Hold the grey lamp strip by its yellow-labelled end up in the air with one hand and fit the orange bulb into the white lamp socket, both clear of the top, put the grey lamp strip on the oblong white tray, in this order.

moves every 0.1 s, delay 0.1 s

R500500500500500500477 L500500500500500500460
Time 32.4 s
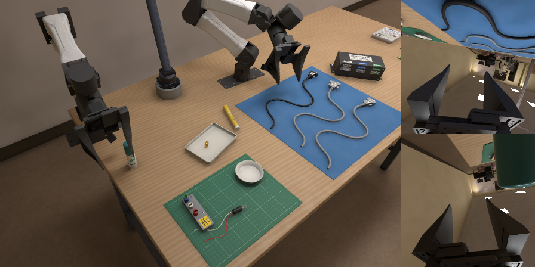C545 R448637360549532419586494550075 L573641456523540411597502526075

R502489499504500503500 L496497491504503500460
R507471498509499506500 L489493478510507500460
R516459494513498509500 L477489466514511500500
R526461490515498510500 L466489462514510499500
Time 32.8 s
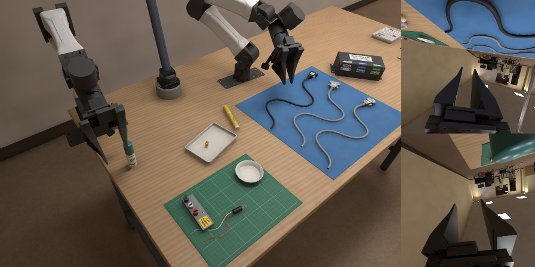C545 R451629360548543424586494551052 L569639449515549414598501518024

R535476487516498511500 L456491462513509499500
R541490485517499511500 L450494463512508500500
R546500482517499511500 L447495463511508500500
R550508480516498511500 L445499464511508500500
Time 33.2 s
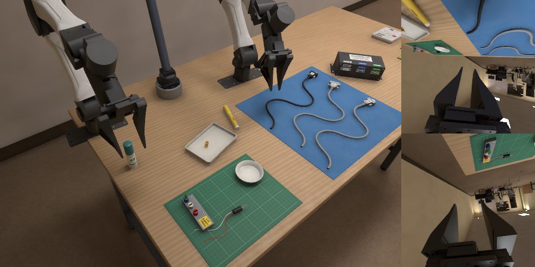C545 R465623354541565436586496551052 L552636434507561421600498507024

R552516480516498511500 L445502465510507500500
R550523483515498510500 L446504467510507500500
R547529484514499508500 L445506468510507500500
R544533485511499506500 L445508469510507500500
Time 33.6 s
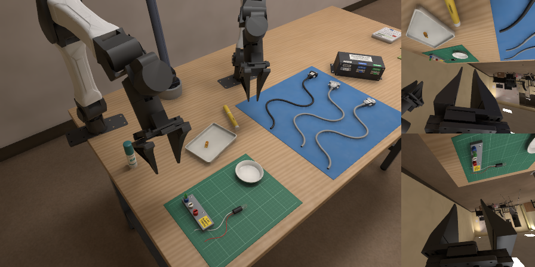C545 R484629347534580451585497553052 L532637421500571429600498498024

R539537485511498506500 L445512471511508500500
R534539487513498508500 L445517472512508500500
R526539491515498510500 L449524475513509499500
R519536494516499512500 L455532478514510499500
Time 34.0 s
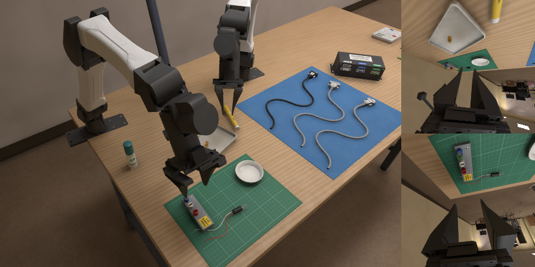C545 R497642342526590465584497554052 L511642409493580440599499487024

R512532498513499510500 L468533485512508499500
R507525499508500507500 L482528492
R503516501504500503500 L492517498503502500500
L496508499
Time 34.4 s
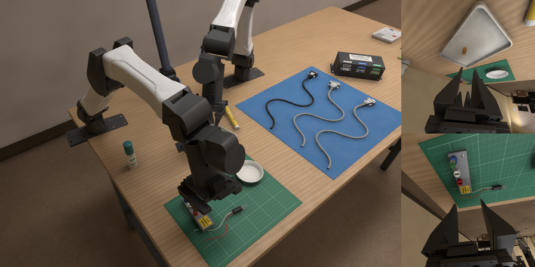C545 R499652341517596476584499555052 L503652405490586449598500480024

hold
hold
R502504500501500500500 L498506502
R501515499503503501500 L495516502502502501500
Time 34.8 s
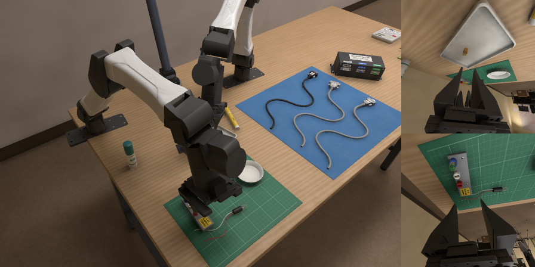C545 R499652341517596477584499554052 L503652405490585449598500480024

R500526498504505502500 L492526502502503502500
R499530498504504502500 L492529502
R498526497 L494525502
R498521497 L496518501
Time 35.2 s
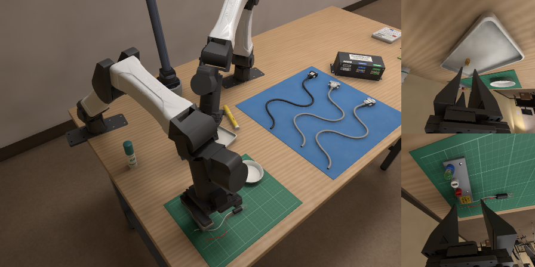C545 R499661340514597480586499551052 L501661405487586450598502478024

R498518498 L498513501
R499515499
R499513500 L499506501
R500509500
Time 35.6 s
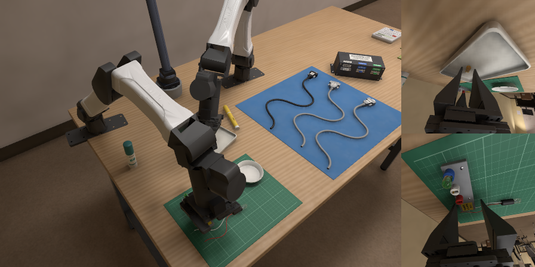C545 R499666339514597479586499551052 L500664405487585450598502478024

L499504502
hold
hold
R499504500501500500460 L499503502501500500483
R499504500501500500460
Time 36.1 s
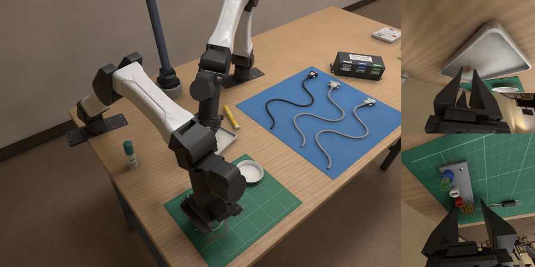C545 R499666339514597479586498551048 L500664405487586450598502478020

R499504500501500501460
R499504500501500501490
R497502501501501500490 L500498502
R497499503500502500490 L503490501501500500497
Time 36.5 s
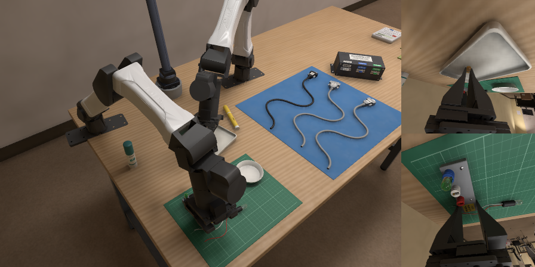C545 R499666339514597479586498550033 L501664405487586450598502478009

R497497505501503501500 L504484500501496500500
R495495504501503501500 L508480498500488501500
R494492506500505501500 L512481497499482501500
R494490510500507500500 L515484496499479501500
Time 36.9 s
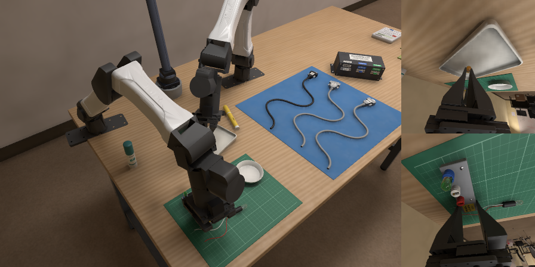C545 R498665341512597479589499546033 L504659405495587450600502493009

R493488512499510500500 L517487496499478500500
R494488513499511500500 L519489496500477500500
R494490514499511500500 L520490497500478500500
R493493516499511500500 L522491496499478500500
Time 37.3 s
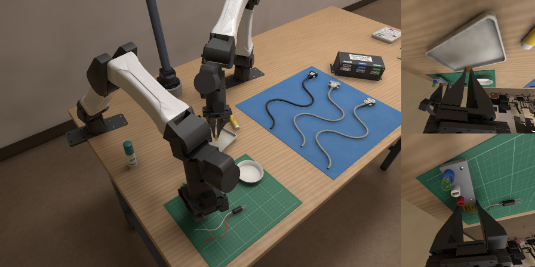C545 R496662346509597478594499535033 L510656405507587451598502518009

R491496519499511500500 L523492497499478500500
R491496520499511500500 L524493497499477500500
R491497520499511500500 L524494497499477501500
R491497519499511500500 L525497497500478501500
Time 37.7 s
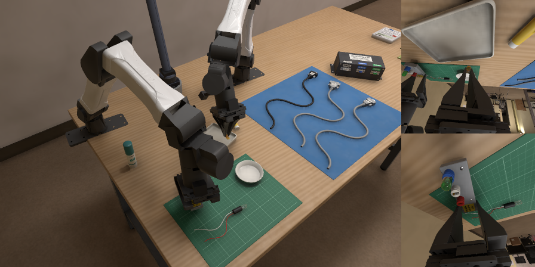C545 R492662353505597476598500522033 L519654404521587455589503545009

R491498520499511500500 L525500498500478500500
R491498520499511500500 L525502498501478499500
R490499520499511499500 L525503498501478500500
R490501518499511499500 L525505498501477500500
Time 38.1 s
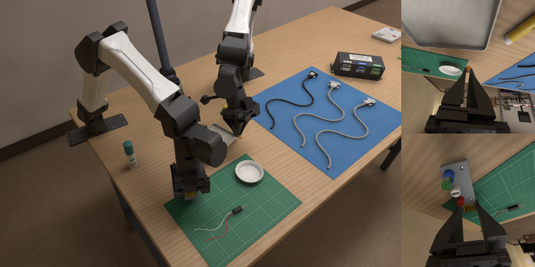C545 R488662360501597475600501508033 L527654403532587463573502568009

R491502517499511500500 L524506499500477500500
R492503517499511500500 L522508500500478500500
R493503515499511500500 L521509500500478500500
R494504512499509500500 L520510499501478500500
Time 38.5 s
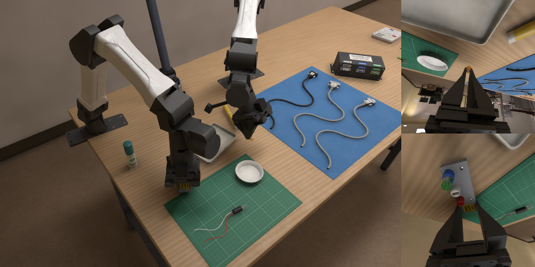C545 R485664366497597475600501494033 L536657403541587473551503586009

R496504509498508500500 L519511498501479499500
R497504508499507500500 L518512498501481499500
R497503507499506500500 L515514499500486500500
R499503504 L512516499500492500500
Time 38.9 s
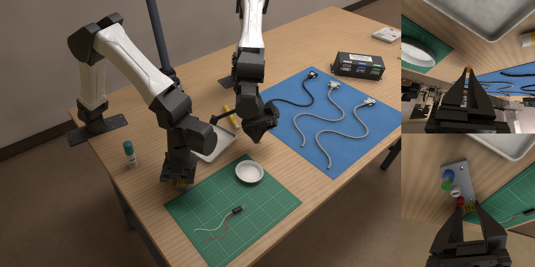C545 R483666370495597475599502484033 L542662403546588485529502596009

R499503502 L509515498
R499505502 L505515499
L503512501
R499505502
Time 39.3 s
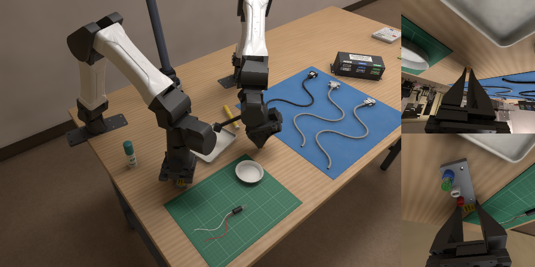C545 R483667370495597475599501484033 L544666402546587485527502596009

hold
hold
L502505502
L502507502
hold
hold
R499505502500500500519 L502507502501500499515
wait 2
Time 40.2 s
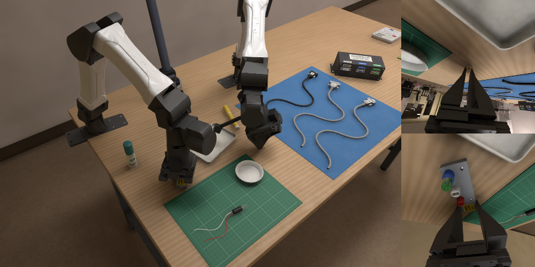C545 R483667370495597475599501484050 L543666402546587485527502596024

hold
R499503503502500500500 L502503502
R500499503506500499500 L502498502501500500500
R500497504510500499500 L500489502503504501500
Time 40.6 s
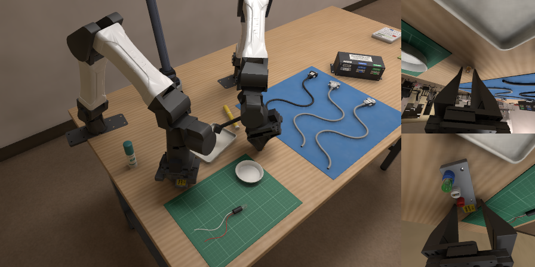C545 R483667370495597476599501483052 L544666402546587485527502596024

R500496501513500498500 L497477501506509502500
R501496500514500498500 L494470498507513504500
R501496500514500498500 L494473498507515504500
R501497501514499498500 L496482500511523502500
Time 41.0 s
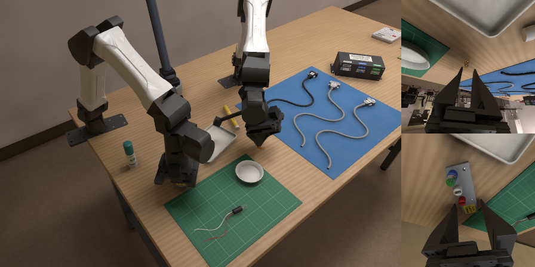C545 R483666371497600492599502484052 L542659403542590487538495592024

R501498501514499498500 L499492501518538498500
R501498501514500498500 L502498500522550494500
R501499500514500498500 L501501500525557492500
R501499500514500498500 L499501501525558492500
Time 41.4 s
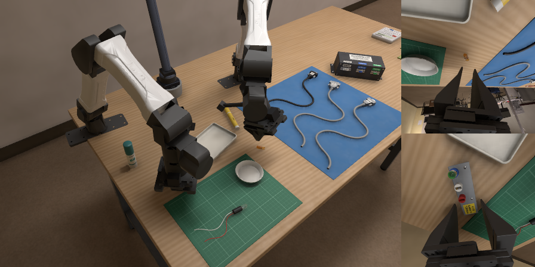C545 R483664372499599510599503484052 L542656403539591488577475559024

R501500500514499498500 L499500500525559492500
R502500501514499498500 L500500499525558492500
R502500501514500498500 L500500499525558492500
R501501501514500497500 L500500499524558492500
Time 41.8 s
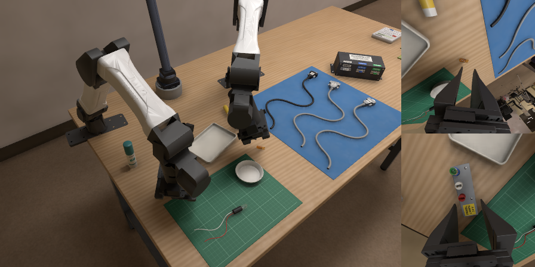C545 R484664372501596528599503486052 L542656403539591488589460480024

R501501501514500497500 L500501500525558492500
R501502501513499496500 L500501501525558491500
R501503500513499496500 L500499500524558492500
R500504500511500497500 L500497499523557492500
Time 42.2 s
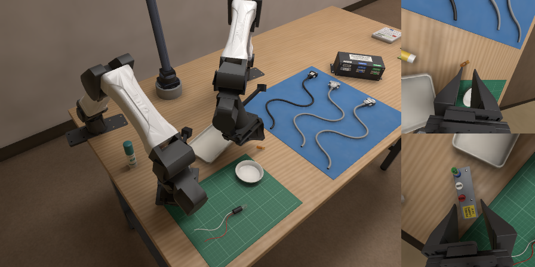C545 R484664373504589545599502487052 L542657403539592489543472414024

R500506500508500500500 L500497499523558492500
R500506500504500502500 L499498499519547494500
L499499500511527496500
hold
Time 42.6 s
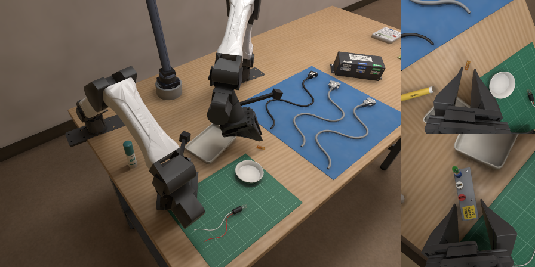C545 R484665373504585552599503487052 L542656403539591488478497403024

hold
hold
L499509499500501500500
L499519499
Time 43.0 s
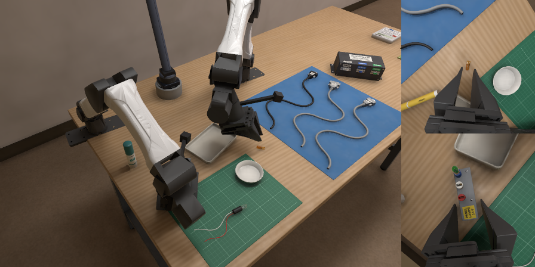C545 R484665373505585552599503487052 L542657403539591488474499403024

L499523499
L499521500
L498517500
L500513500
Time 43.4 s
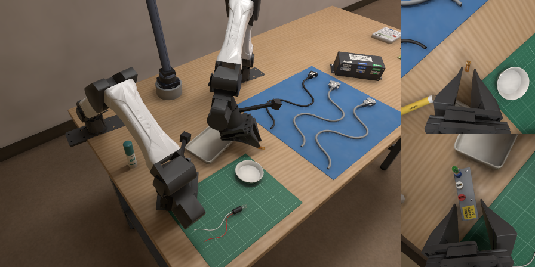C545 R484665373505585552599503487052 L541664403539591488474498404024

L501509500
hold
L499503501
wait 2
L501504501
L500505501
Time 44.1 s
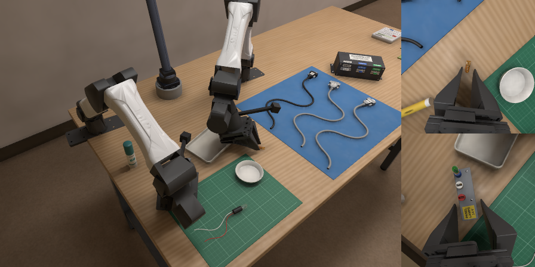C545 R484665373505585552599503487052 L542666402539591488474498404024

hold
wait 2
R499505500 L502501501
R499503500 L503500502500500500500
hold
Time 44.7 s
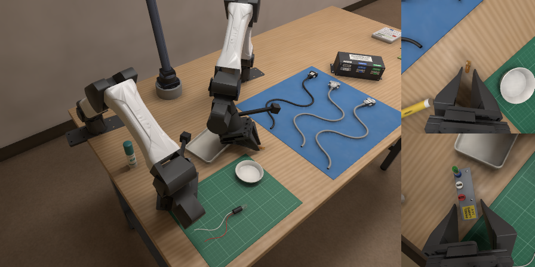C545 R484664373505585552599503487052 L542666402539591488474498404024

L502500501
hold
hold
R499503500500500501460 L501498500499500500484
R499503500500500501460
